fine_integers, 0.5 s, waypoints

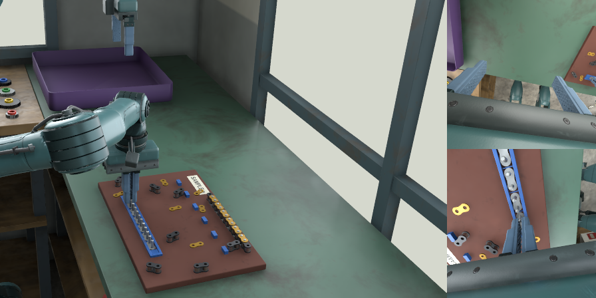R 430 -157 37, -1 0 -100, -100 0 1, 4. L 507 202 267, 0 0 -100, 0 -100 0, 110. Base. Camera 127 -1281 727, 38 82 -44, 92 -39 7
43013,-15688,3712,22185,-22198,-118,386,50720,20190,26675,-31412,-8,-22,11000,0,0,0

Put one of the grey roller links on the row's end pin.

43065,-15623,4411,22193,-22203,-92,1886,50740,20179,26657,-31411,-8,-16,11000,-6,-6,0
